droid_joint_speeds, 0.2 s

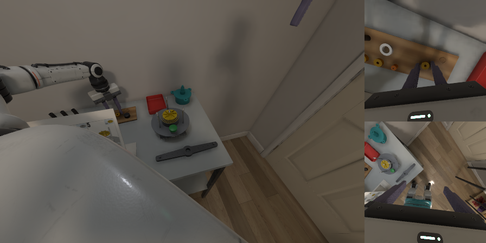R joints 147 -3 -124 46 153 -110 42, 439 -31 1335, 0 0 -100, 0 -100 0, 128. L joints 76 91 -95 76 95 -72 63, 333 648 869, 0 0 -100, 98 -20 0, 37. Torso joints 397. Base. Head 35 48. Camera 135 45 1364, 55 38 -74, 57 -82 0

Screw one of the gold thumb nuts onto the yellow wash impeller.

[0.00, 0.00, 0.00, 0.00, 0.00, 0.00, 0.00, 0.00, -0.06, -0.04, -0.04, -0.05, 0.03, 0.09, -0.02, 0.71, 0.000, 0.000, 0.000, 0.00, 0.00, 0.00]
